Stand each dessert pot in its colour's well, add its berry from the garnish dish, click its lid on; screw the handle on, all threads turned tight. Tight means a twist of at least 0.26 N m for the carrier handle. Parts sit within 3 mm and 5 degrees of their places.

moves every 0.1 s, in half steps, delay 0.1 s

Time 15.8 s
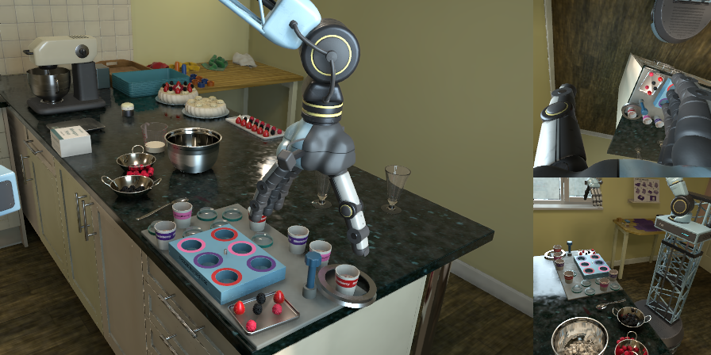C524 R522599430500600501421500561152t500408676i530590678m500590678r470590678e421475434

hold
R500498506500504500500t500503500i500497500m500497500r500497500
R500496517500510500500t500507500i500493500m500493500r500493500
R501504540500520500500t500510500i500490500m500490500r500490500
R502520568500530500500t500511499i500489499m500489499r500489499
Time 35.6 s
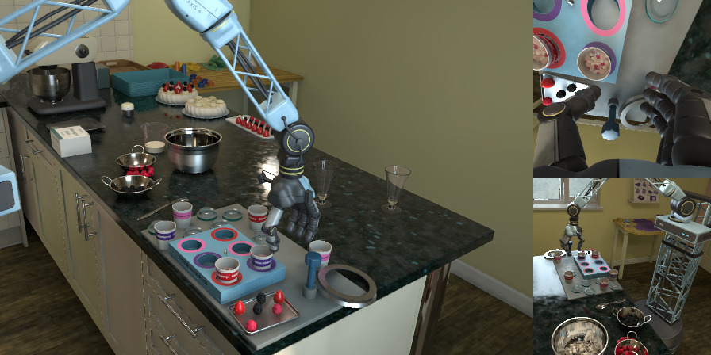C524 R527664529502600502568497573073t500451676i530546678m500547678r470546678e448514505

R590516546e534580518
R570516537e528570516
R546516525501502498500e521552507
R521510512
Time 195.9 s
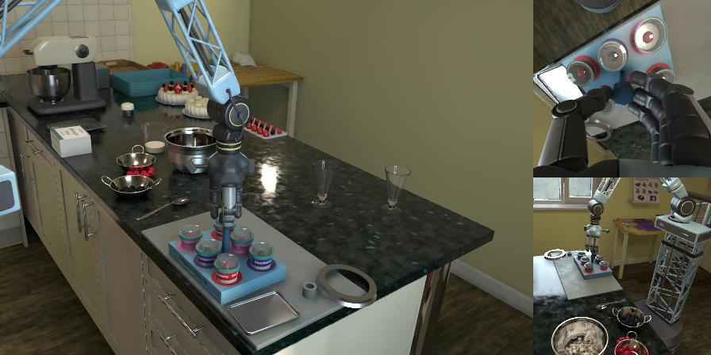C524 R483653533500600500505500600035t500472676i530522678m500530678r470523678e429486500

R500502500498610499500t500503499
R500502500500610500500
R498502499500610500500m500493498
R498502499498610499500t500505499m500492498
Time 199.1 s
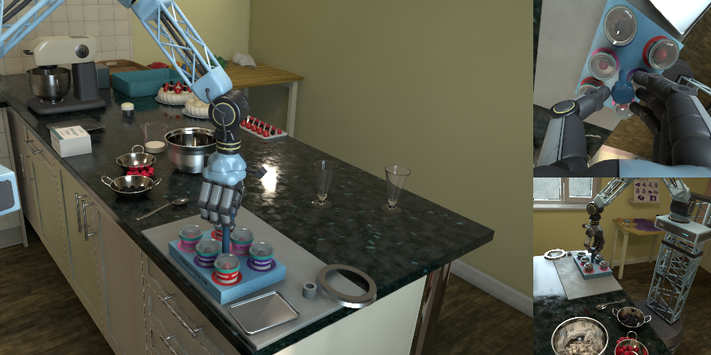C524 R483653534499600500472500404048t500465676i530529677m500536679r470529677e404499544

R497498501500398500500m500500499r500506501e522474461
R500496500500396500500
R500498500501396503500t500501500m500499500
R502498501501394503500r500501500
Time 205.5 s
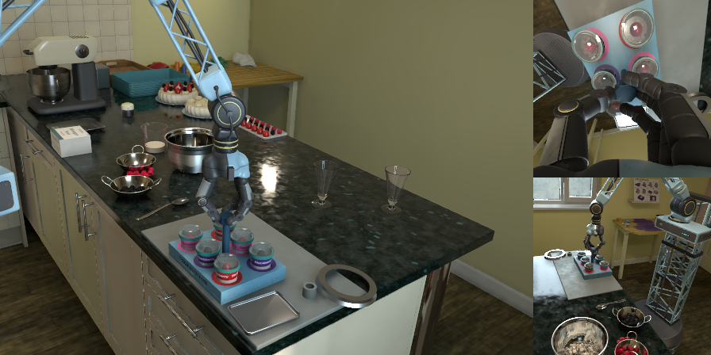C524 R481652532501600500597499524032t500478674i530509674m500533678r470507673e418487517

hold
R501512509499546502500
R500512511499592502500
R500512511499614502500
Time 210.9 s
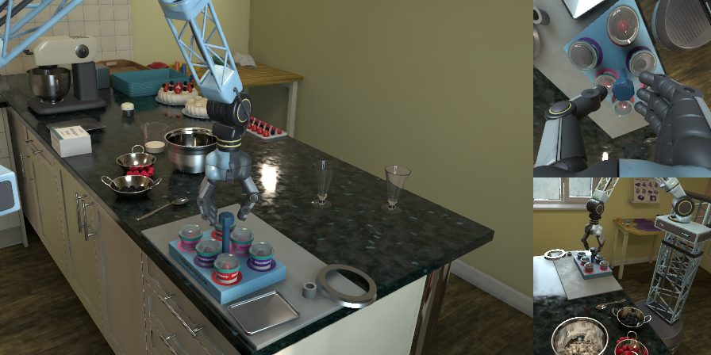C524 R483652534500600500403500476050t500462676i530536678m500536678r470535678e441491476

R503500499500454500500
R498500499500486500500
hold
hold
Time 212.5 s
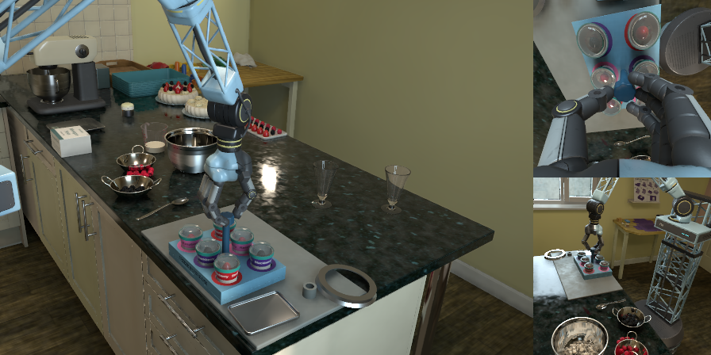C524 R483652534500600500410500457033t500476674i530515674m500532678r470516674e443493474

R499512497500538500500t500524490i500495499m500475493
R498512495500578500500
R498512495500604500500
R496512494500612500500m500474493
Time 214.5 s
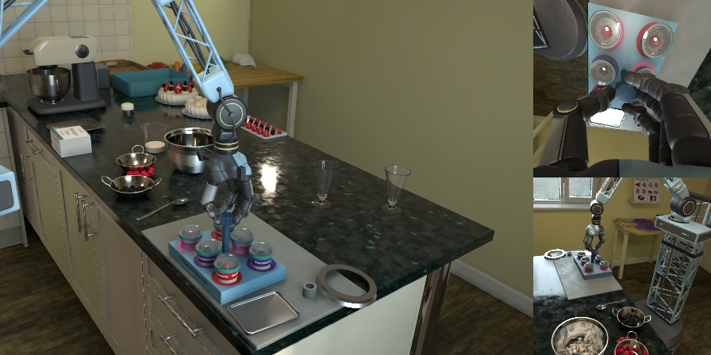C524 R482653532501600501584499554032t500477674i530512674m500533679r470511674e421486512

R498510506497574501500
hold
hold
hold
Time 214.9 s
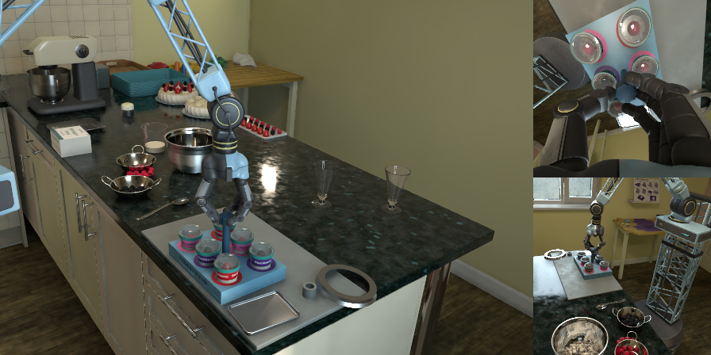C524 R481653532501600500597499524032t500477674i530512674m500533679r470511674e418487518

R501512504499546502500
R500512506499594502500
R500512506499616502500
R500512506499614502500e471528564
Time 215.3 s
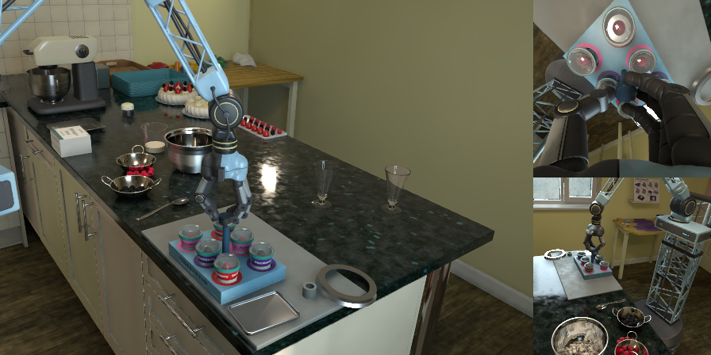C524 R481653533501600500596499474032t500478674i530512674m500533679r470511674e414489525

R501512504499612502500
R501512503499608502500
R502510501499578502500
R501510498499538502500
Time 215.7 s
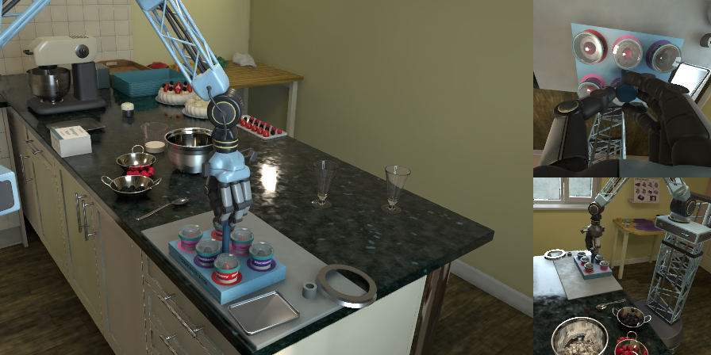C524 R481653534500600500557499418032t500478674i530512674m500534679r470511674e408493535

hold
hold
R501510498502540501500
R501510498502582501500
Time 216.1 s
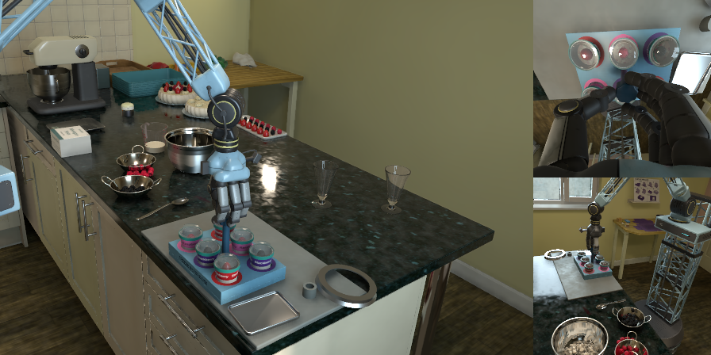C524 R481653534500600500545499411032t500478674i530512674m500534679r470511674e407494537

R501510498500602500500
R501510498499604502500
R499510497502604501500m500474493
R499510496502604501500
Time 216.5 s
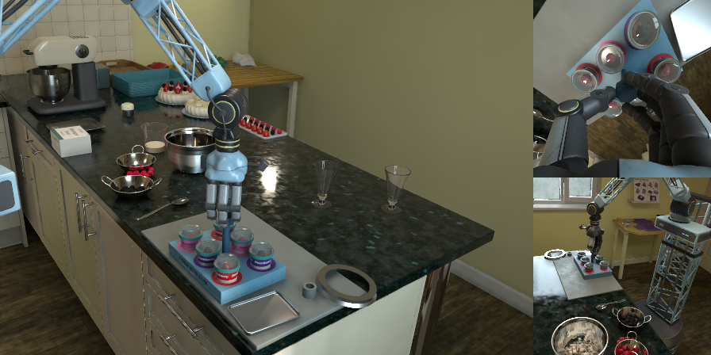C524 R482653535500600500476500403032t500479673i530508672m500534679r470511674e403500546

R498508495500596500500t500521491i500503502m500473492
R495506496499564502500i500508504m500472492e486526529
Ri500512505m500471491
hold
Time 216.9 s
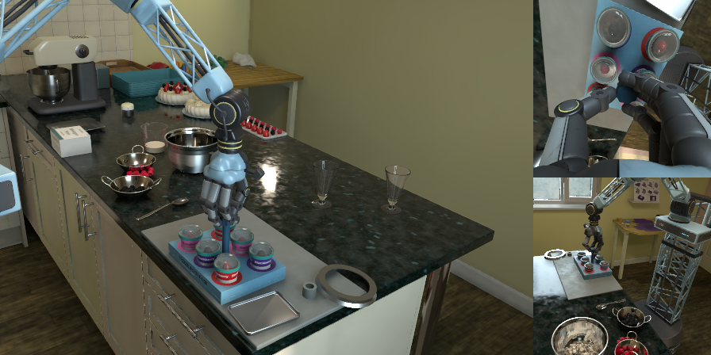C524 R483654535500600500438500422032t500479673i530503671m500535679r470511674e400505551

R491504495500506500500
hold
hold
R493504495502516501500
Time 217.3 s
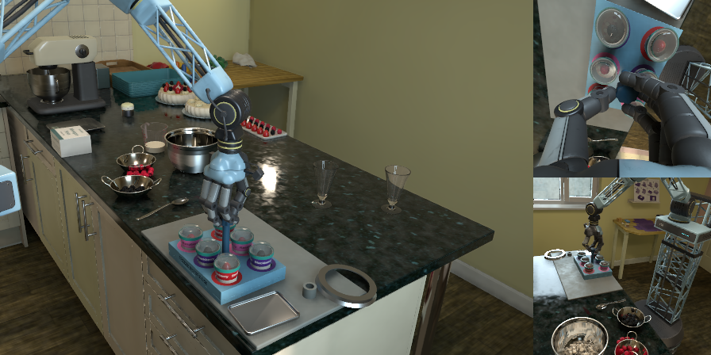C524 R483654535500600500437500422032t500479673i530504671m500535679r470511674e400505551

R496504499502528501500
R498504499500536500500i500512505
R500504500500534500500t500523490i500510505m500468490r500498499
R498504499500524500500
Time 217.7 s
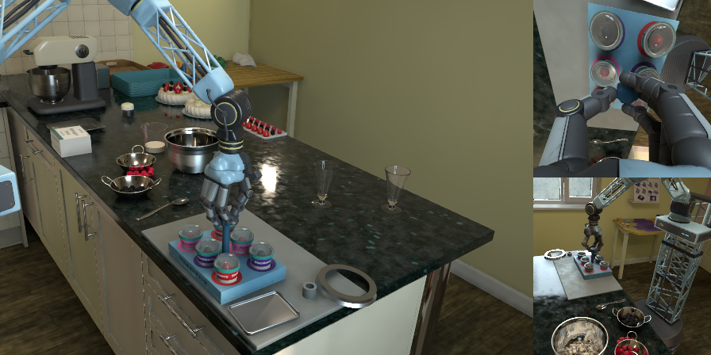C524 R484654535500600500424500435032t500481673i530504671m500536679r470510673e399507553

hold
hold
R498504499502500501500t500516493i500506503m500477494
R499504502502494501500t500505498i500502501m500491499
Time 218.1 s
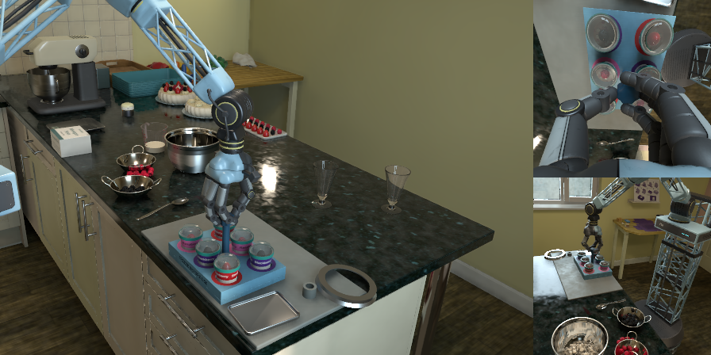C524 R484654535499600500423499437032t500481673i530505672m500537680r470509673e399507553

Rt500499500i500500499m500500501r500501500
Ri500501500m500499500
R497504497t500499500m500500499r500502500
R495502496t500499500i500502500m500500499r500502500
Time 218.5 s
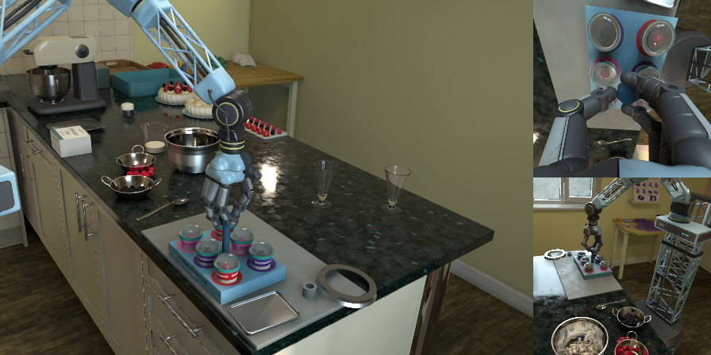C524 R484654535499600500424499435036t500479673i530505672m500539680r470510673e400507553

R492498493t500497500i500505501m500502500r500504501
R491494490t500492501i500516504m500505500r500512503
R493476491t500485502i500527506m500507499r500519504
R496454494t500481502i500529506m500508499r500522504
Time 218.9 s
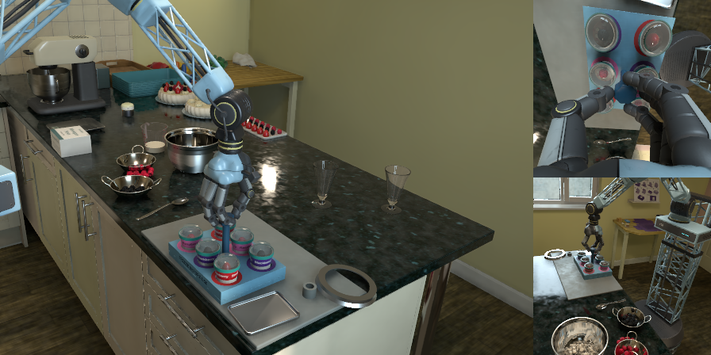C524 R483652534499600500424500435048t500471675i530518675m500543679r470520675e399505552

R499424497t500480501i500527503m500509499r500520503e463460489
R500406500i500518501m500510499r500517501e458454487
R499414502t500492500m500507499r500512500
R500436500t500497500m500503499r500507500
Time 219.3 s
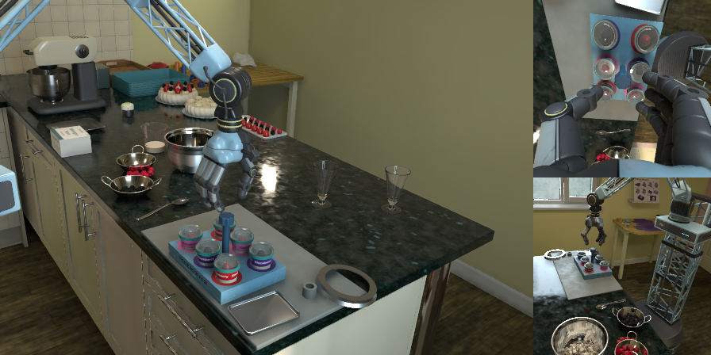C524 R483635534500600501424500435077t500453676i530544678m500553678r470542678e392496549

R501468498m500499500
R503488499m500498500
Rm500497500
Rm500497500r500501500
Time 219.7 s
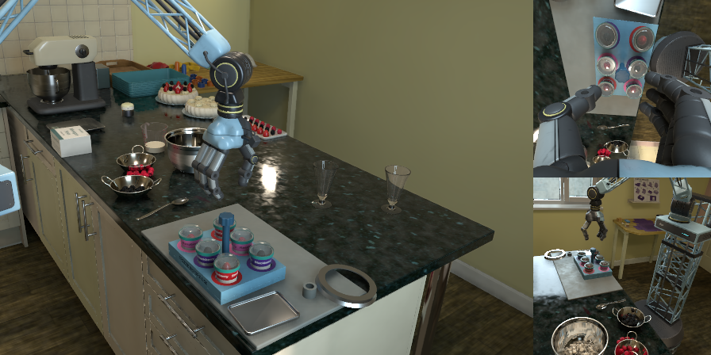C524 R483631534499600500424500435076t500452676i530545678m500552678r470545678e390494548

Rm500497500
Rm500497500
Rm500497500
Rm500497500
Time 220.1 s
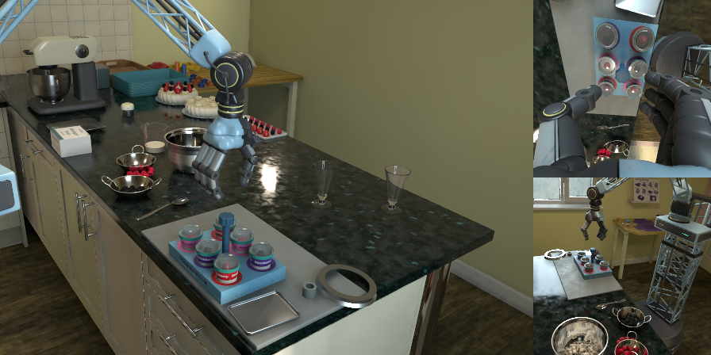C524 R483631534499600500424500435073t500452676i530545678m500549678r470545678e390494548

Rm500497500
hold
hold
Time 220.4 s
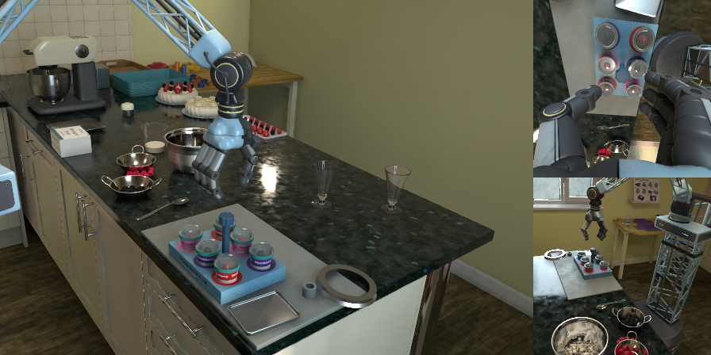C524 R483631534499600500424500435071t500452676i530545678m500547678r470545678e390494548

Rm500499500
done
